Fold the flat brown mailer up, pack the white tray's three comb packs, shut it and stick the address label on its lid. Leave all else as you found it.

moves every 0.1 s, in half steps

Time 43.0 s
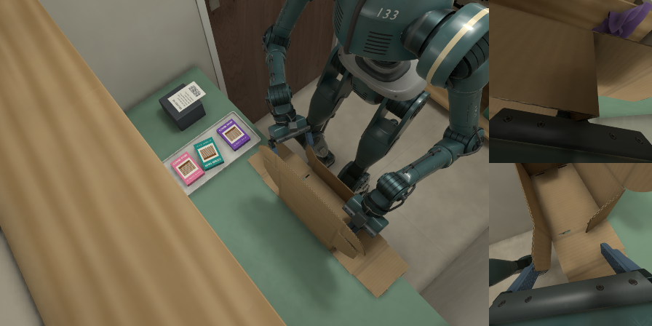C564 R519761370520580443412488454110e508737476 L548763307450576459563500422002e636737371

R458500451512500505500
R461500454513496507500
R470500456513490509488
R493502461515478516500 L502518504
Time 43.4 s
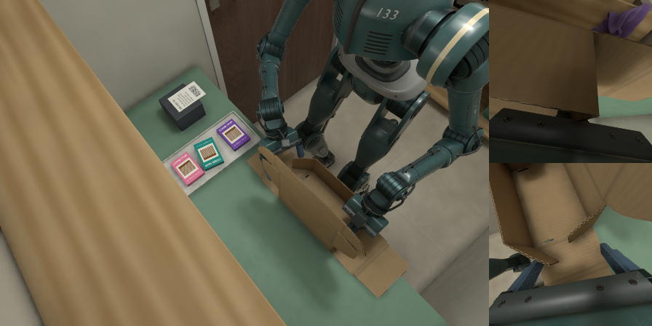C564 R512761361518586452416488448104e503734461 L549763306451576459564500423002e636737371

R517500464519472520475
R531500463524480522500
R535500459524492522483
R538502456526500522500
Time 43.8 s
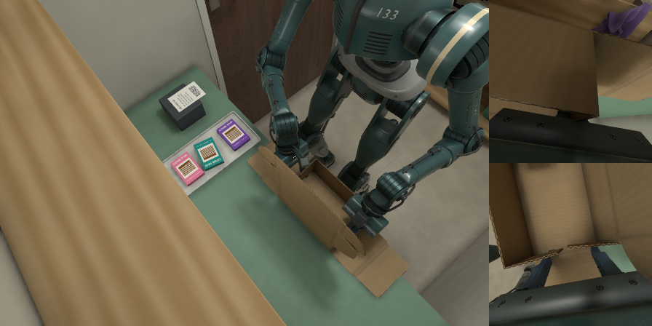C564 R518761353508595469425485435074e503728444 L548763307450576459563500423003e636737371

R539502457528504520504
R534500463523504513500e528464422
R527500471517504508512e523466440
R520500478513502504500
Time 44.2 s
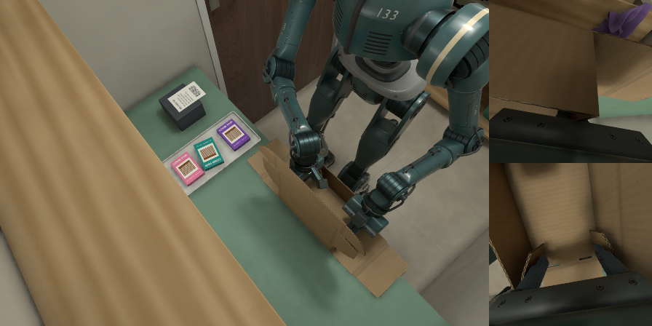C564 R524761346498599485425489435090e509721427 L549763307450576459563500423002e636737371

R516500485510500501515
R509502490507500498500
R505502491
R503502494501500499500
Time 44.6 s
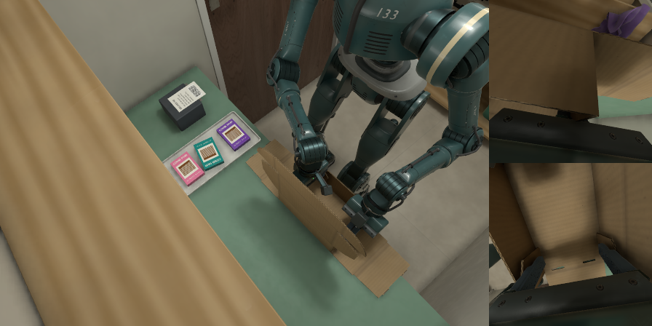C564 R526761344498599490425492435102e512718423 L549763306451577458564499423003e636737371

hold
R500500497
R494500503499500499490
R476500524491500498490
